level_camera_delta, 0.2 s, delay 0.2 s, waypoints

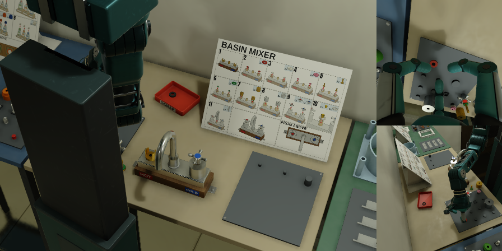R -306 1312 1354, -4 100 3, 83 5 -56, 37, tips 0 -27 136, 23 14 136, -23 14 136. Base. Camera 1383, 0 73 68, 100 0 0

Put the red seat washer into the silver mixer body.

R468518488497488496501t500500500i500500500m500500500 B501500500
